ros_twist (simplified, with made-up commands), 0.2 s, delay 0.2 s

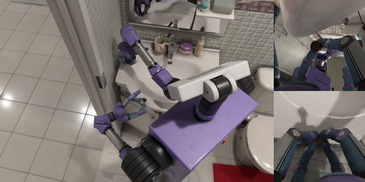R 670 -163 931, 9 1 -100, 2 100 1, 11, tips 0 -16 179, 16 0 178, 0 15 179, -15 -1 178. L 387 -37 903, -26 -96 10, 96 -27 -12, 20, tips 0 19 179, 115 0 177, 0 -20 178, -115 0 177. Camera -78 351 2085, 40 -31 -86, -64 -77 -3

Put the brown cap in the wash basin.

right_twist: {linear: {x: 0.007, y: 0.000, z: -0.061}, angular: {x: 0.00, y: 0.00, z: 0.00}}
right_gripper: {position: 0.000}
right_thumb: {thumb_x: 0.000, thumb_y: 0.000, thumb_z: 0.000}
right_index: {index_x: 0.000, index_y: 0.000, index_z: 0.000}
right_middle: {middle_x: 0.000, middle_y: 0.000, middle_z: 0.000}
right_ring: {ring_x: 0.000, ring_y: 0.000, ring_z: 0.000}
left_twist: {linear: {x: 0.000, y: 0.000, z: 0.000}, angular: {x: 0.00, y: 0.00, z: 0.00}}
left_gripper: {position: 0.005}
left_thumb: {thumb_x: 0.000, thumb_y: 0.000, thumb_z: 0.000}
left_index: {index_x: 0.000, index_y: 0.000, index_z: 0.000}
left_middle: {middle_x: 0.000, middle_y: 0.000, middle_z: 0.000}
left_ring: {ring_x: 0.000, ring_y: 0.000, ring_z: 0.000}
